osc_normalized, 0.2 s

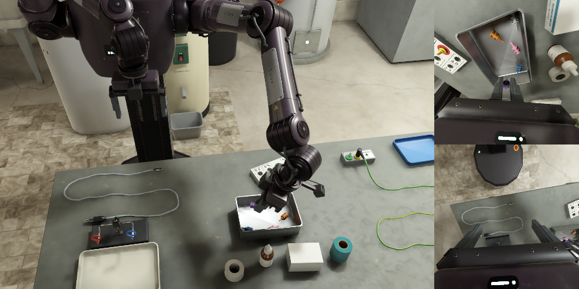R 372 55 246, 0 0 -100, 0 100 0, 110. L 578 358 83, -13 -37 -92, 94 -34 1, 14. Camera 1167 202 917, -70 5 -71, 7 100 0

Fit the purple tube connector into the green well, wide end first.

[0.000, 0.000, 0.000, 0.000, 0.000, 0.000, -1.00, -0.075, 0.027, 0.043, 0.155, -0.059, -0.122, 0.79]
